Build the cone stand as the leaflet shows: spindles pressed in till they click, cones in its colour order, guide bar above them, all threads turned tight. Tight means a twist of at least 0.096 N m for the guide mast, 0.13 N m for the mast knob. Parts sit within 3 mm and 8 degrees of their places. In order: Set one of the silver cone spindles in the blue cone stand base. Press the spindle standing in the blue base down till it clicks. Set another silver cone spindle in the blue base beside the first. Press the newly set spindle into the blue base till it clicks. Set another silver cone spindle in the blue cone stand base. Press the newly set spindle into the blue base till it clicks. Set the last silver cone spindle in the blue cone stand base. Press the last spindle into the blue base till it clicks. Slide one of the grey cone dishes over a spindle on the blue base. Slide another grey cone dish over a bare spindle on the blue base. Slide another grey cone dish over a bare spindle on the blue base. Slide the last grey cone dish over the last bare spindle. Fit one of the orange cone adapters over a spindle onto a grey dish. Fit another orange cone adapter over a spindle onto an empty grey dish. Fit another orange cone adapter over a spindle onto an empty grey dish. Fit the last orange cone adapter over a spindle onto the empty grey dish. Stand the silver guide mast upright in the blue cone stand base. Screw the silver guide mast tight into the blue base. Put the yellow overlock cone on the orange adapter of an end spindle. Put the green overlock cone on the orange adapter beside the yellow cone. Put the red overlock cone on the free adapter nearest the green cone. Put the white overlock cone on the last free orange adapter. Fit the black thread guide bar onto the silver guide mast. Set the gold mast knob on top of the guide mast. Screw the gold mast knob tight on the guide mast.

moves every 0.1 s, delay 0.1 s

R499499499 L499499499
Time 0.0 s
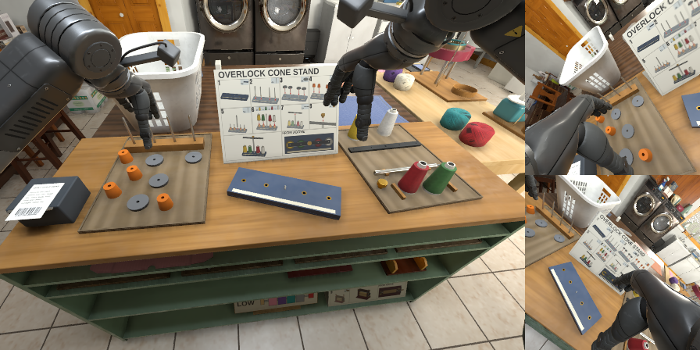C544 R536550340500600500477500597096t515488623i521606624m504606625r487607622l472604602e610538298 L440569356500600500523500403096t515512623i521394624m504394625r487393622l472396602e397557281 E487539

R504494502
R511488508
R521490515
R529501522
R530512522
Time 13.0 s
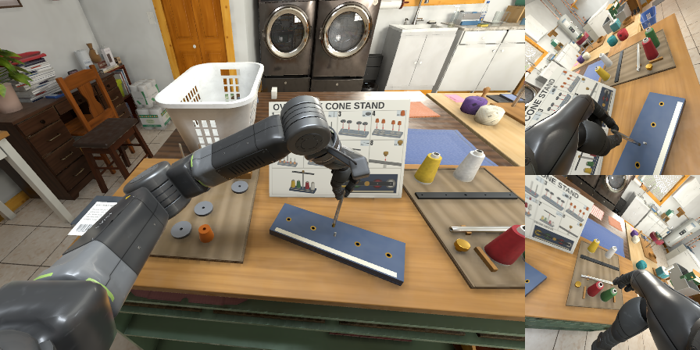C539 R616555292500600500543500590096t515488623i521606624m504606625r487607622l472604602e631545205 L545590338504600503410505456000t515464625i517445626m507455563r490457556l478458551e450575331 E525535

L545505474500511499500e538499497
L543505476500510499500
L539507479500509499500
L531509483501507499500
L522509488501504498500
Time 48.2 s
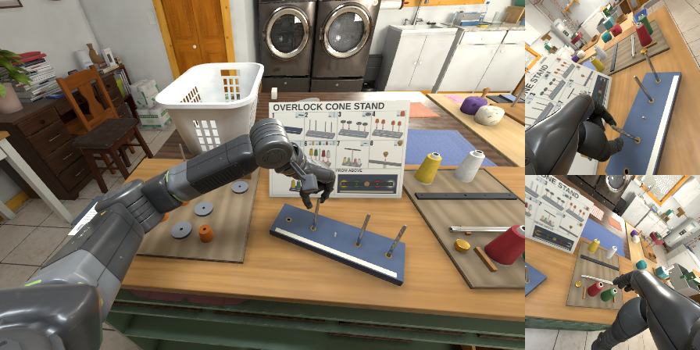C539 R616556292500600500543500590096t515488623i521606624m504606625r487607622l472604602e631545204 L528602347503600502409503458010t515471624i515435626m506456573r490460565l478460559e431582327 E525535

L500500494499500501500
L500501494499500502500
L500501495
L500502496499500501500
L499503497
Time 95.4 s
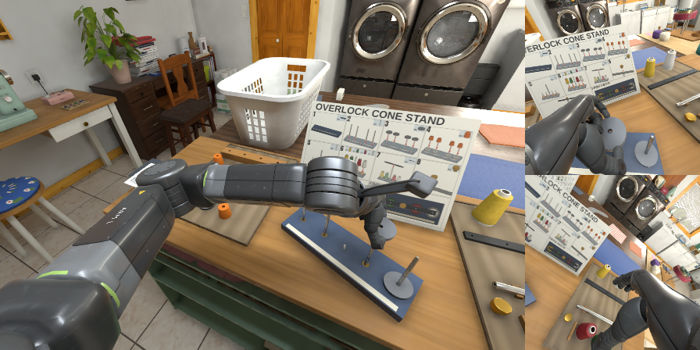C539 R616556292500600500543500590096t515488623i521606624m504606625r487607622l472604602e630545205 L555596320542588480457500410035t516487610i515419611m506455565r490458558l478460553e451574331 E525535

L501504498
L500504498
L499505499
L498505499
L498505500
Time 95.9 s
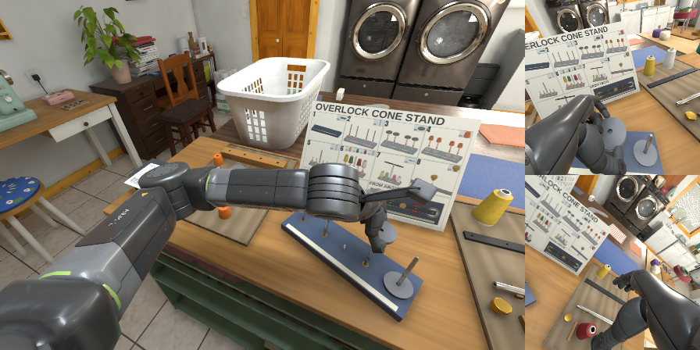C539 R616556292500600500543500590096t515488623i521606624m504606625r487607622l472604602e630545205 L556598320542588479457500410035t516487610i515419611m506455565r490458558l478460553e451575331 E525535

L499504500
L499504500
L499504499
hold
hold
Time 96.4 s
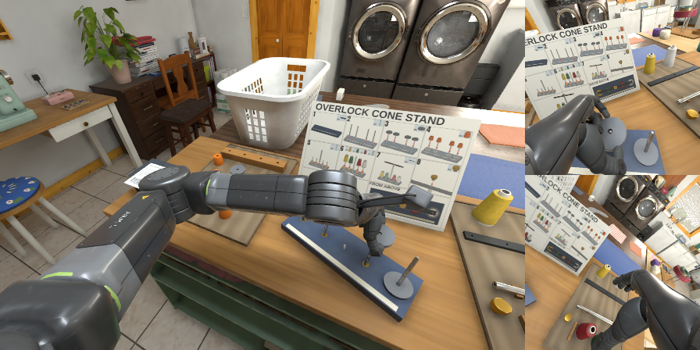C539 R616556292500600500543500590096t515488623i521606624m504606625r487607622l472604602e630545205 L556601320542588480457500410035t516487610i515419611m506455565r490458558l478460553e451577330 E525535

hold
L498510500
L499522500e496510497
L499530500e495514495
L499531500e495516494
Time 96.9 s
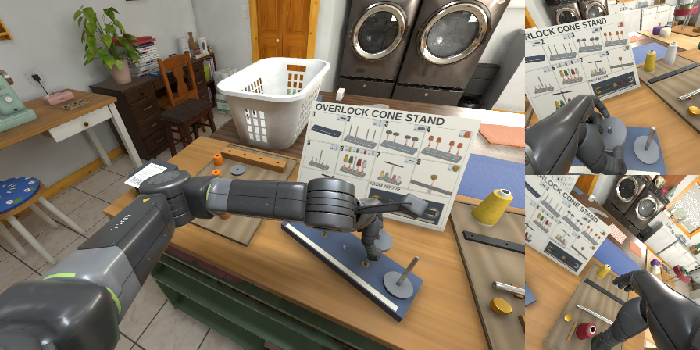C539 R616556292500600500543500590096t515488623i521606624m504606625r487607622l472604602e630545205 L556607320542588480457500410035t516487610i515419611m506455565r490458558l478460553e450581329 E525535

L498531499e495517494
L498530499e496516495
L499525500
L499522500
L499516499
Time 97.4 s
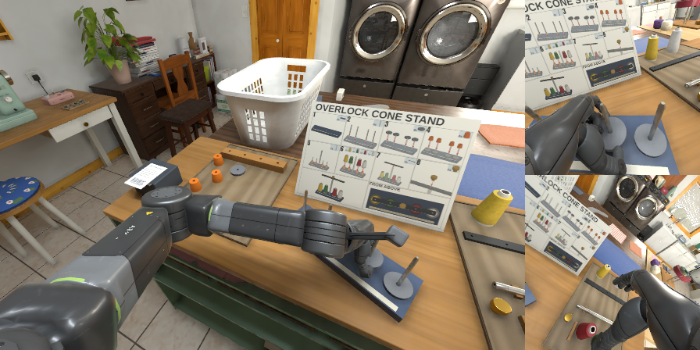C539 R616556292500600500543500590096t515488623i521606624m504606625r487607622l472604602e630545205 L556623320542588479457499410035t516487610i515419611m506455565r490458558l478460553e448588326 E525535

L498513499
L498507499
hold
hold
L499498500t500497500i501503500
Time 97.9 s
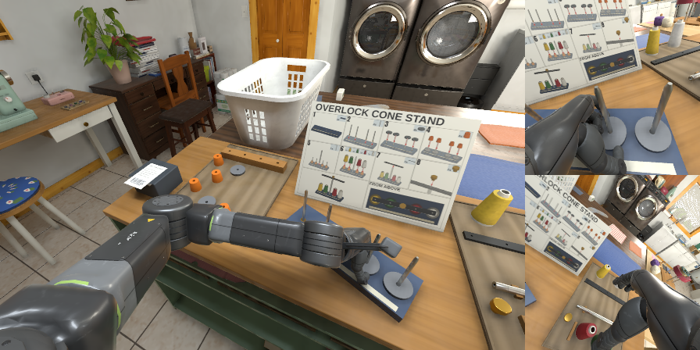C539 R616556292500600500543500590096t515488623i521606624m504606625r487607622l472604602e630545205 L556628320542588480457500410034t516487610i515419611m506455565r490458558l478460553e447591325 E525535

L498495500t500499500i500501500
L490489499t500500501i500500501
L479483497t500501502i500499502
L464482495500499500500t500502503i500499503e469489502
L453485494500498500500t500502503m500500501r500500501l500500501e458488499
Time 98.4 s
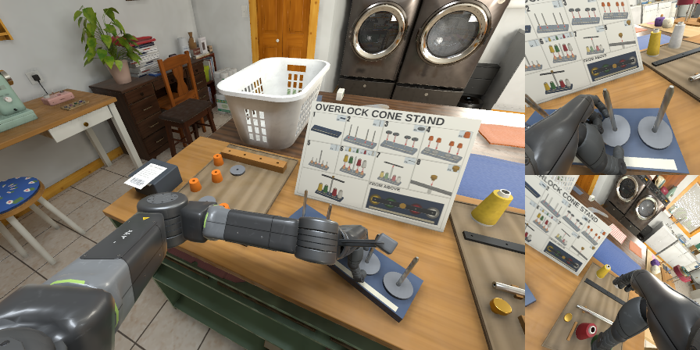C539 R616556292500600500543500590096t515488623i521606624m504606625r487607622l472604602e630545205 L550623319542588480457500410036t516488612i515417613m506455565r490458558l478460553e440588326 E525535

L447489496500498500500m500501505r500500502l501501502e449488495
L446492497500498500500t499501501m500500506l501502503e446489491
L446494499500498500500m500500506r500503504l501502503e444486487
L446495502500498500500m500500504r500502504
L446495505500498500500r500502503l500500502
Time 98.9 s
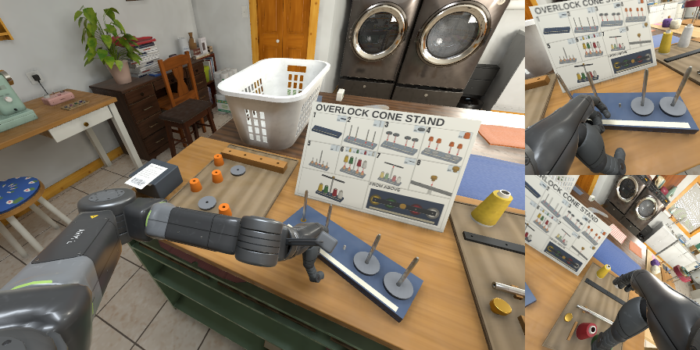C539 R616556292500600500543500590096t515488623i521606624m504606625r487607622l472604602e631545205 L524619318543588482461500408038t515489614i515417615m506456572r490460562l479462557e412581320 E525535

L446495508500498500500r500500502
L447496511499498500500m500500501r500500502l500500501
L448497516499498500500l500500501
L449498520500498500500r500499501
L452498524500498500500r500499501l500499501
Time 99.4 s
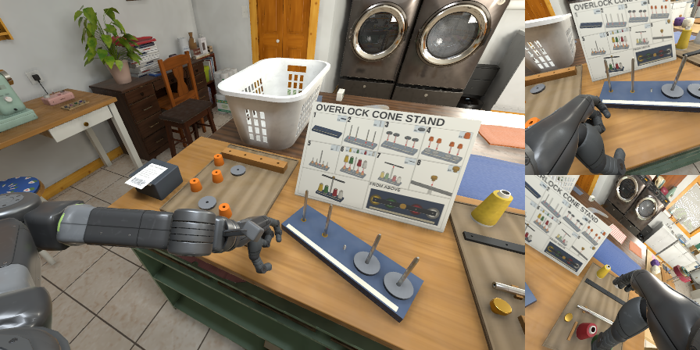C539 R616556292500600500543500590096t515488623i521606624m504606625r487607622l472604602e631545205 L496617324544588483465500406038t515490614i515417615m506456574r490461565l479462559e385566302 E525535

L454498528500498500500
L456499532500497500500
L459500536
L462500539500498500500
L465500541500498500500
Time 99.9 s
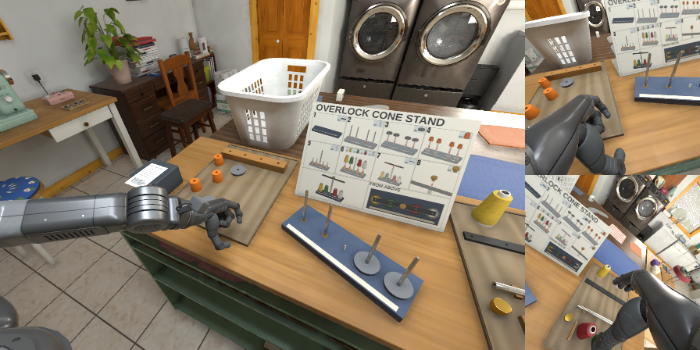C539 R616556292500600500543500590096t515488623i521606624m504606625r487607622l472604602e631545205 L473617340545588485468500405038t515490614i515417615m506456574r490460566l478461559e376556288 E525535

L467501543500497500500
L470502544
L472503544500498501500
L475504544
L478505541501498500500
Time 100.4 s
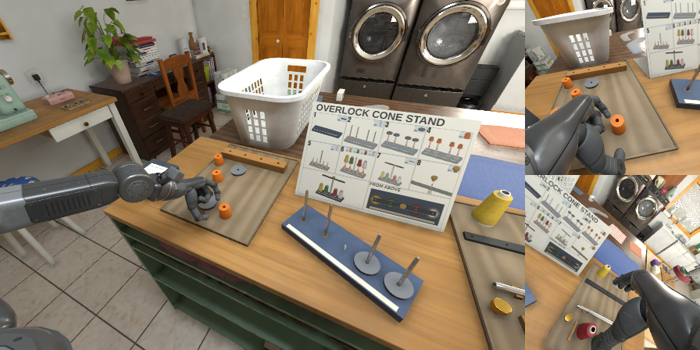C539 R616556292500600500543500590096t515488623i521606624m504606625r487607622l472604602e631545205 L457618363545588486472499404038t515490614i515417615m506456574r490460566l478461559e377558291 E525535

L483506534
L487508524
L493505512
hold
L500499500
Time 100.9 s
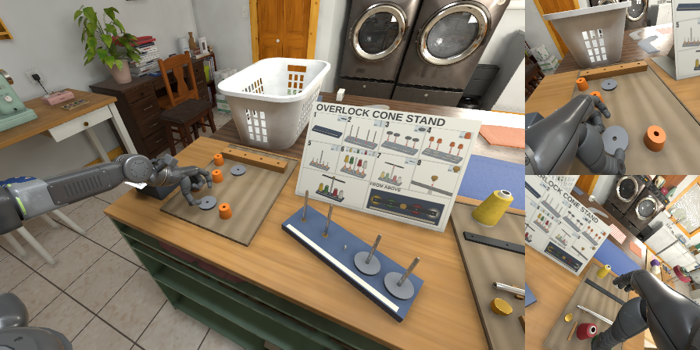C539 R616556292500600500543500590096t515488623i521606624m504606625r487607622l472604602e631545204 L450622376546588488473500404038t515490614i515417615m506456574r490460566l478461559e380561295 E525535

hold
L501501499
L502508499
L502515499
L501519499
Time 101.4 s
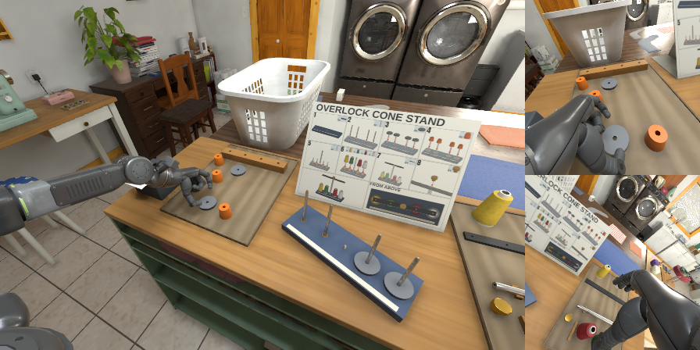C539 R616556292500600500543500590096t515488623i521606624m504606625r487607622l472604602e631545205 L451625377546588488473500404038t515490614i515417615m506456574r490460566l478461559e381562296 E525535

L500517499
L500514499500500501500e502501503
L500510500e503500504
L501505500
hold
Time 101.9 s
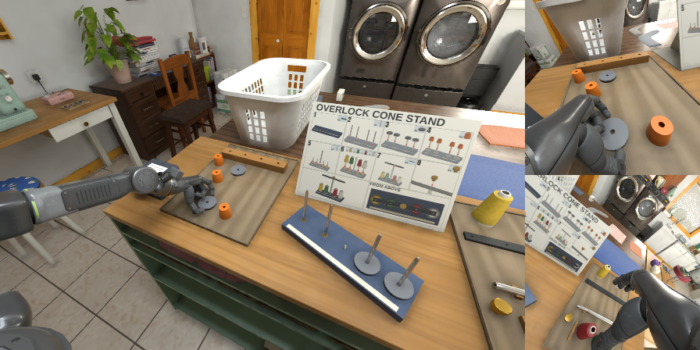C539 R616556292500600500543500590096t515488623i521606624m504606625r487607622l472604602e631545205 L451631377545588488473500404039t516490614i515417615m506456574r490460566l478461559e382563298 E525535

hold
Lt498500500
Lt499497497i500503496
Lt500495493i501505493
Lt500495494i501505494
Lt499499502i500502502
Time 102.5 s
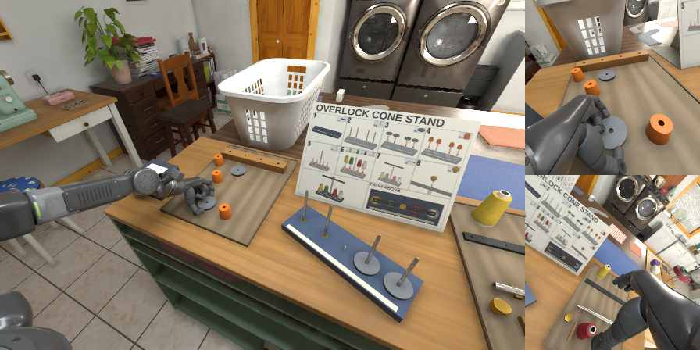C539 R616556292500600500543500590096t515488623i521606624m504606625r487607622l472604602e631545205 L451632377545588487473500404034t516486608i516418609m506456574r490460566l478461559e382564298 E525535

Lt499498504i500504504m500500497r500500497l501500498
Li500505502
L500498499t500496499i501506498m500500497r500500497l501500497
L502488498500499500500m500500497r500500497
L506475497m500500497l500500498
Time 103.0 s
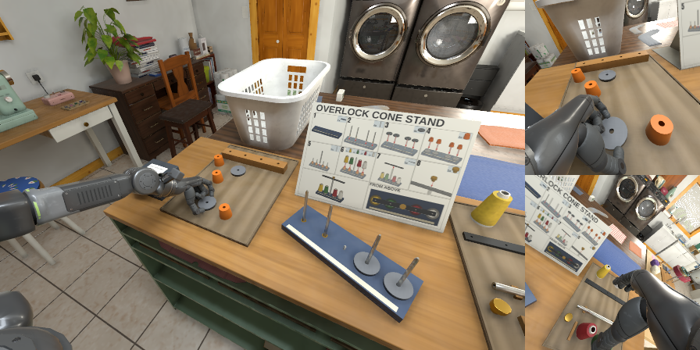C539 R616556292500600500543500590096t515488623i521606624m504606625r487607622l472604602e631545205 L451631376545588488474500403035t516488611i515420611m506456570r490460562l479461556e382563297 E525535

L516464493500499500500t500495499m500500497r500500497l500500498
L527461489500499500500
L535463485500498500500i500504499m500500497r500499498l500499498
L539468484500498500500
L542471483500497500500
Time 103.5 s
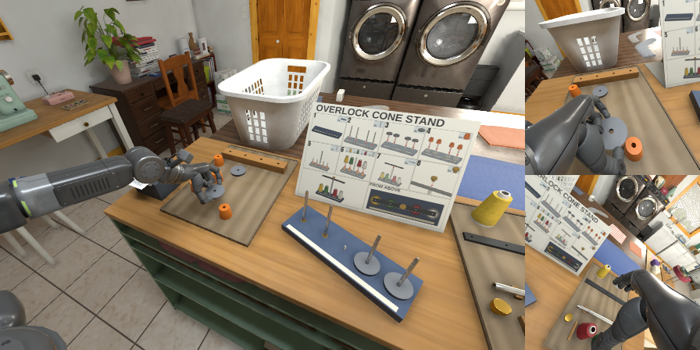C539 R616556292500600500543500590096t515488623i521606624m504606625r487607622l472604602e631545205 L465613371545589489477500403035t515488611i515420611m506456566r491459559l479460553e381561298 E525535

L543473482500497500500
L544476481500497499500
L545477481499498499500
L546479481499498500500e522505525
L546480481500497500500e528502528
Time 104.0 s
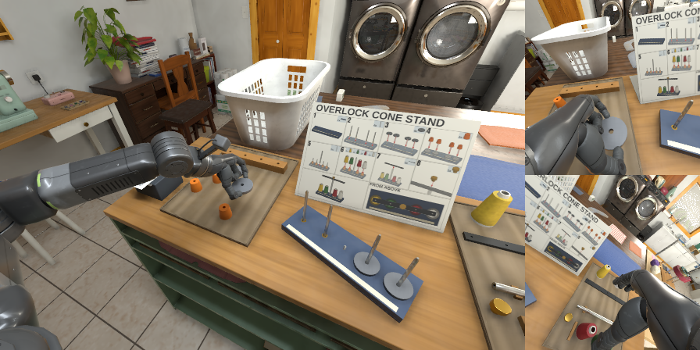C539 R616556292500600500543500590096t515488623i521606624m504606625r487607622l472604602e631545205 L488601362546588491482500402035t515487611i515420611m506456565r491459559l479460553e389563307 E525535

L546482480500497500500
L547483480500497500500
L547485480500497500500
L548487479500498500500
L548489480500498500500
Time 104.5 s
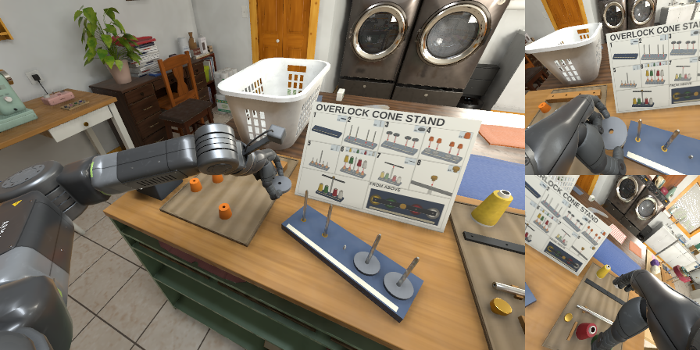C539 R616556292500600500543500590096t515488623i521606624m504606625r487607622l472604602e631545205 L512593352546588494487500401035t515487611i515420611m506456565r491459559l479460553e409565322 E525535

L548492480500498500500e551501523
L545497480500498500500e549500518
L541503481500498500500e546502514
L530510486
L518514492
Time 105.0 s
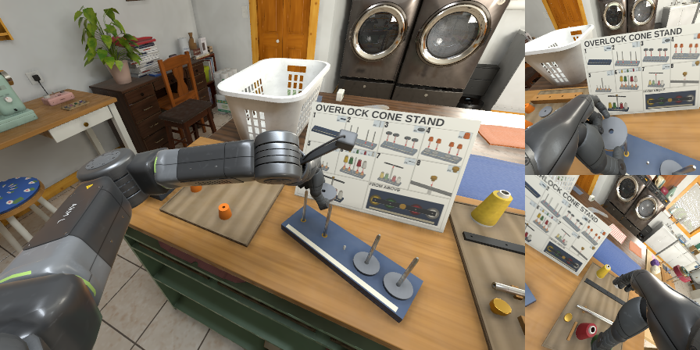C539 R616556292500600500543500590096t515488623i521606624m504606625r487607622l472604602e630545205 L534593342546589495490500400035t515487611i515420611m506456565r491459559l479460553e432567331 E525535

L507510496501499499500
hold
L499500499500500500500
L499499499
Lt501495499r499499499
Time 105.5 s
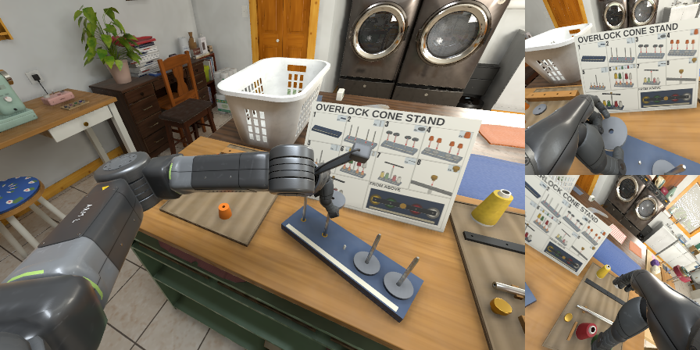C539 R616556292500600500543500590096t515488623i521606624m504606625r487607622l472604602e631545205 L536596341546588496491500400035t515487611i515420611m506456565r491459559l479460553e435569331 E525535

hold
L498501500
L499503499
L499504499
L499504499
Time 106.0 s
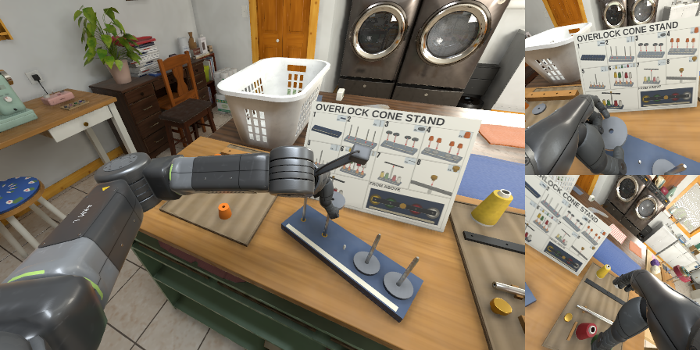C539 R616556292500600500543500590096t515488623i521606624m504606625r487607622l472604602e631545205 L537597341546588496491500400035t516487610i515420611m506456565r490458558l478460553e435569331 E525535

L499504500
L499505500
L499504499
L498504499
L499504499
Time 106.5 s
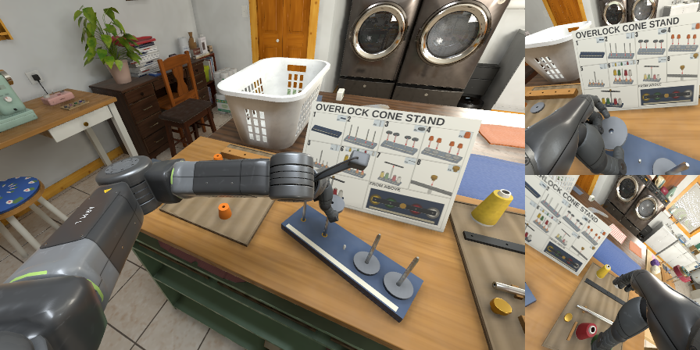C539 R616556292500600500543500590096t515488623i521606624m504606625r487607622l472604602e631545205 L536600341546588496491500400035t516487610i515420611m506456565r490458558l478460553e434571330 E525535

L499504500
L499502500
hold
hold
L499510499
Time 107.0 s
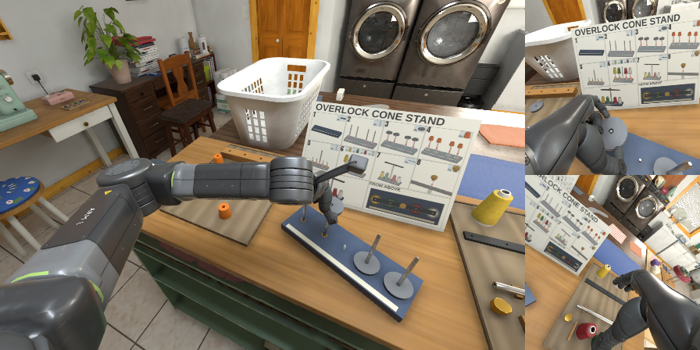C539 R616556292500600500543500590096t515488623i521606624m504606625r487607622l472604602e631545205 L536601342546588496491500400035t516487610i515420611m506456565r490458558l478460553e434572330 E525535

L499522499
L499531499e497514496
L499532500e497513496
L498531499
L498529499
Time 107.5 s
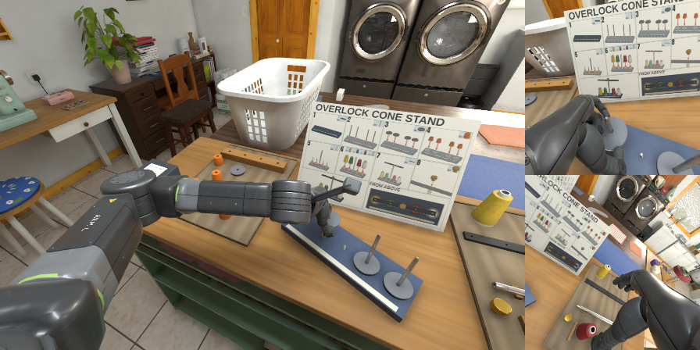C539 R616556292500600500543500590096t515488623i521606624m504606625r487607622l472604602e631545205 L536616341546589495491500400035t516487610i515420611m506456565r490458558l478460553e433579328 E525535

L499524499
L499522499
L499518499
L499514499
L499508499
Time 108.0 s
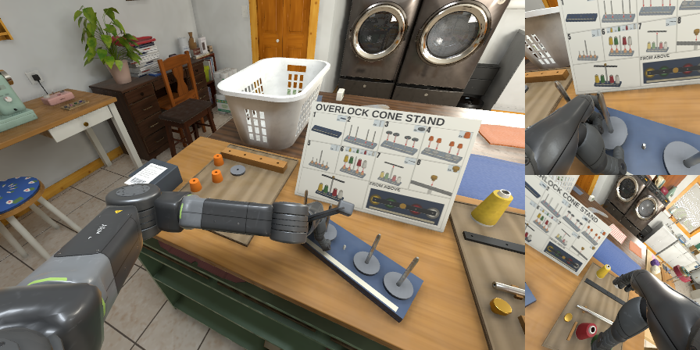C539 R616556292500600500543500590096t515488623i521606624m504606625r487607622l472604602e631545205 L536627341546589496491500400034t516487610i515420611m506456565r490458558l478460553e433584326 E525535

hold
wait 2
L499497500t500498500i500502500
L499494500t500501500i500501500
L499483500t500501502i500499502e501490504
L499471499i500498503e501484506
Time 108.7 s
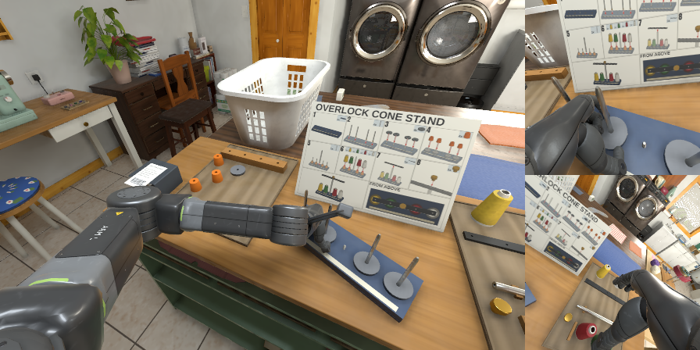C539 R616556292500600500543500590096t515488623i521606624m504606625r487607622l472604602e631545205 L536627341546588496491500400036t516488611i515419611m506456565r490458558l478460553e433584327 E525535

L499458499t500501503i500498504m500500501r500500501l500500501e502479507
L499449500i500499502m500500505r500500503l500501503e503477507
L497445502500497500500t499501502m500500506r500500504l500501504e505473508
L494447505500494500500m500500506r500500504l501501504e505473507
L485455515500490500500m500500504r500500502e499477504
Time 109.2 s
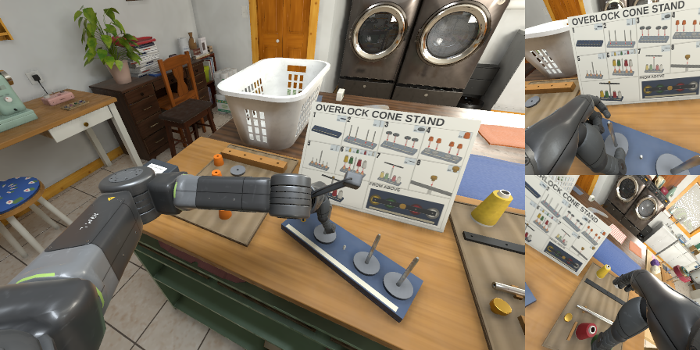C539 R616556292500600500543500590096t515488623i521606624m504606625r487607622l472604602e631545205 L536603342547588497494500400038t516489614i515417615m506456571r490458562l478461557e434571330 E525535

L476465526500486500500r500500502e491482501
L468480535500483500500r500500502l500500502e485488499
L465491538500482500500
L465499538500482500500r500501501l500500501
L467503536500481500500r500501501
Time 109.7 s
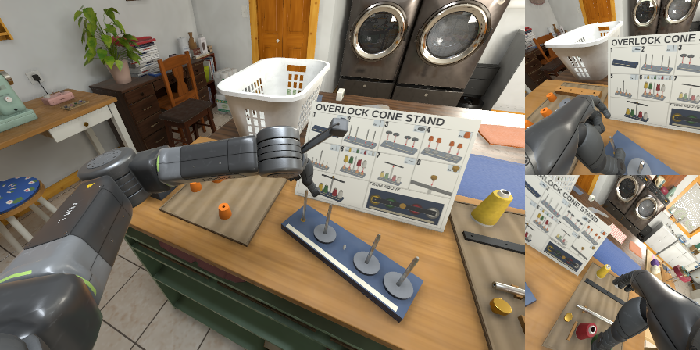C539 R616556292500600500543500590096t515488623i521606624m504606625r487607622l472604602e631545205 L522591358546588510521500402038t515489615i515417615m506456574r490458565l478461560e427566330 E525535

L469507534500481500500m500500501
L470508533500481500500e493500498
L471510532500481500500
L471511532501481500500
L472512531501481500500
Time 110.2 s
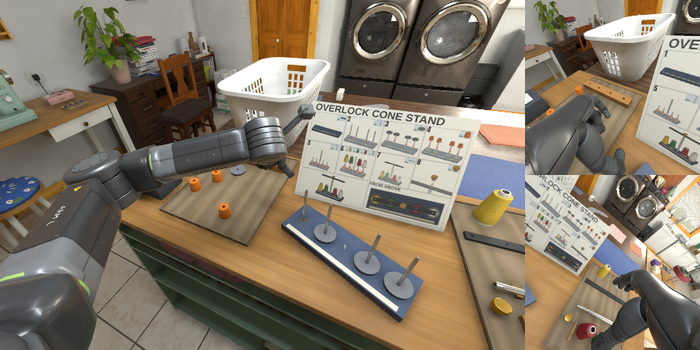C539 R616556292500600500543500590096t515488623i521606624m504606625r487607622l472604602e631545205 L508595375541588523549499413038t515489615i515417615m506456575r490459566l478461560e424566328 E525535

L472513531500481500500
L472514531500481500500e505502501
L472515531501481500500
L472516532501481500500
L472518533500482500500
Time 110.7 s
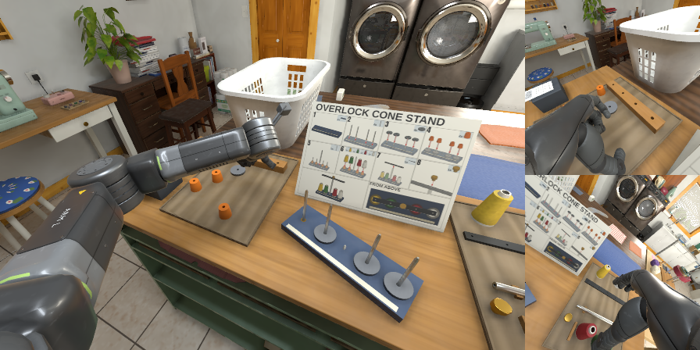C539 R616556292500600500543500590096t515488623i521606624m504606625r487607622l472604602e631545204 L492603394530588537578499437038t515489615i515417615m506456575r490459566l478461560e426570328 E525535

L470520535500482500500
L470521535500482500500
L470523533500483501500e518504503
L473522530501486500500
L479520524501489500500
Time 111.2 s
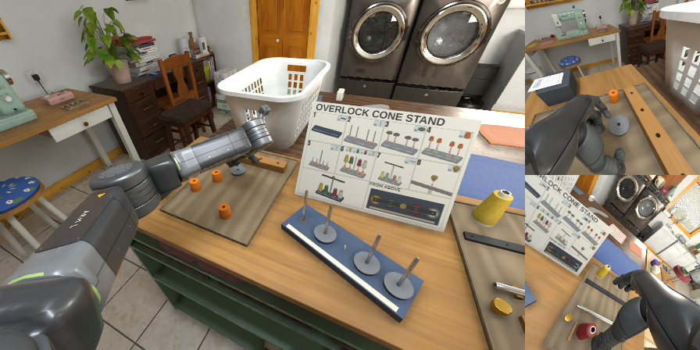C539 R616556292500600500543500590096t515488623i521606624m504606625r487607622l472604602e631545204 L476615412517589543594500465038t515489615i515417615m506456575r490459566l478461560e434573330 E525535

L485518516501492500500
L493510508
L498503502
hold
hold
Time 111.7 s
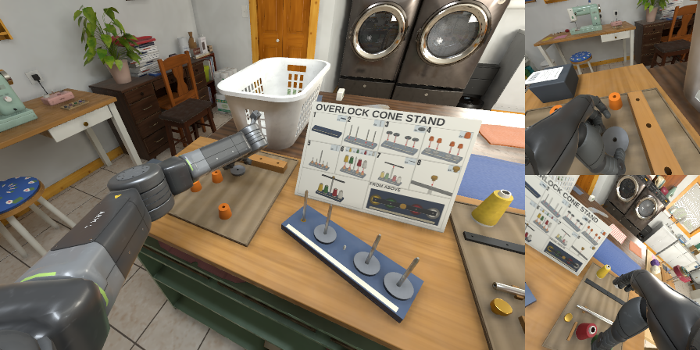C539 R616556292500600500543500590096t515488623i521606624m504606625r487607622l472604602e631545204 L471622418513588545596500474038t515489615i515417615m506456575r490459566l478461560e438575330 E525535

hold
hold
hold
L500499499
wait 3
L500507499
L499516499
L499520499
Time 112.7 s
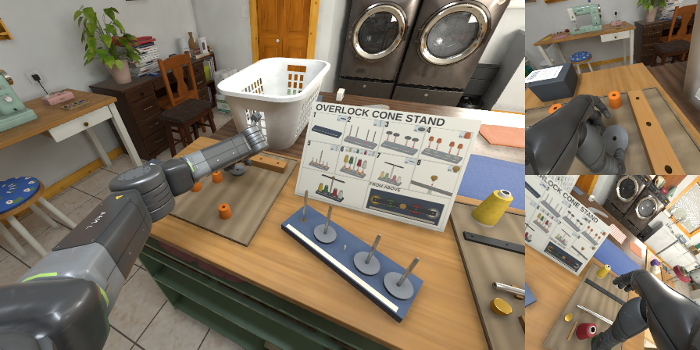C539 R616556292500600500543500590096t515488623i521606624m504606625r487607622l472604602e631545204 L471625418513588545596500473038t515489615i515417615m506456575r490459566l478461560e438577330 E525535

L499517499
L500514499500500500500
L500510499
L500505499
L499503499t499501500
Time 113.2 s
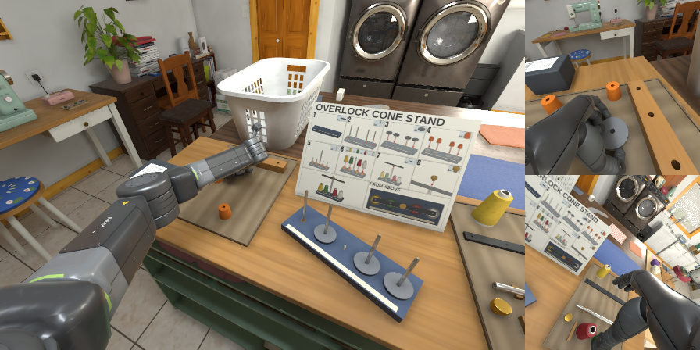C539 R616556292500600500543500590096t515488623i521606624m504606625r487607622l472604602e631545205 L471631418513588546596500474037t516489614i515417615m506456575r490459566l478461560e440579329 E525535

hold
hold
Lt500495493i501505493
hold
Lt499496496i500503497
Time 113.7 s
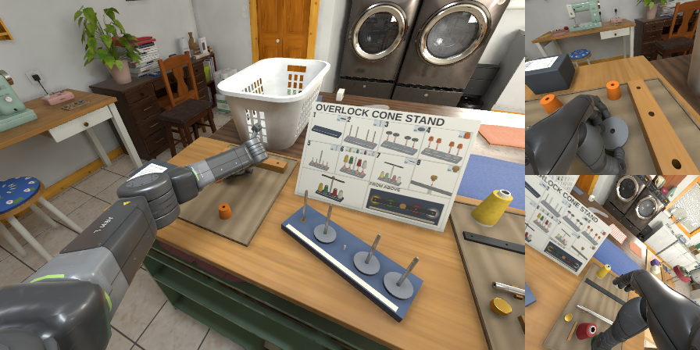C539 R616556292500600500543500590096t515488623i521606624m504606625r487607622l472604602e631545204 L471632418513588545596500474034t516486609i516419609m506456575r490459566l478461560e440580329 E525535

Lt499499503i499502503m500500499l501500499
Lt499498504i500505503m500500497r500500497l501500497
hold
L501494498500501500500t501496499i501505498m500500497r500500497l501500497
L503483496500503500500t500496498m500500497r500500497l500500497
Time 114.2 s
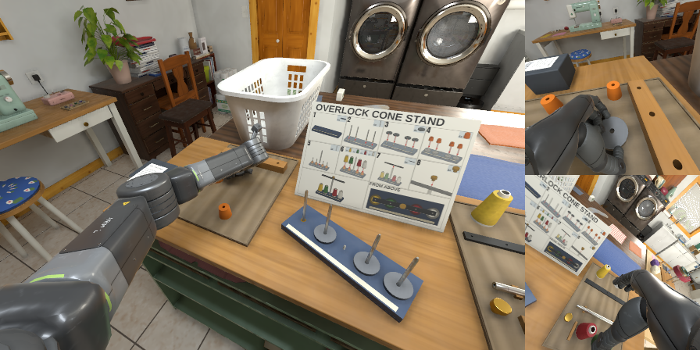C539 R616556292500600500543500590096t515488623i521606624m504606625r487607622l472604602e631545204 L471631418513588545596500473034t515487612i515420612m506456571r490460563l479461557e440579329 E525535

L508471489500506500500e484487501
L516466478500511500500m500500497r500499497l500499498e477485500
L522467471500515500500
L524470468500517500500m500500497l500499499
L525473468499518500500
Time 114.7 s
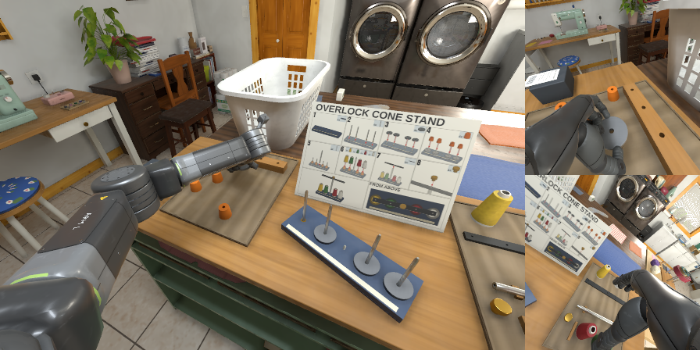C539 R616556292500600500543500590096t515488623i521606624m504606625r487607622l472604602e631545204 L480616407522588542589500454034t515487610i515420611m506456567r490459559l479460554e429574328 E525535

L525475469499519500500
L523477471500518500500
L523479471500518500500e488491498
L523480471499518500500e490490499
L523481471499519500500e492492499
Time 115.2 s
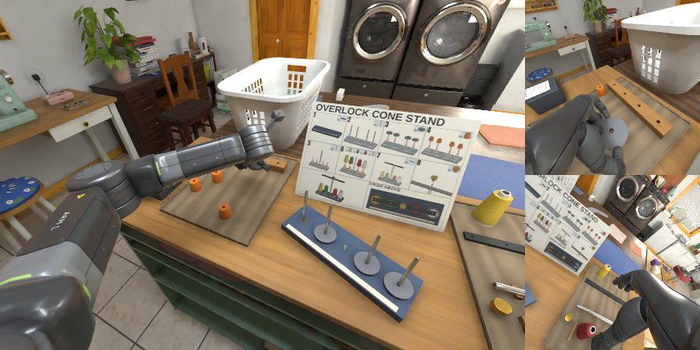C539 R616556292500600500543500590096t515488623i521606624m504606625r487607622l472604602e631545204 L493605391533588533569500428034t515487610i515420611m506456566r490459559l478460553e422569327 E525535

L523482471500519499500e493494498
L523482472500518499500
L523483471500518500500
L525484469500518500500
L527484468500518500500t502496500i500504499r500499499l500499499
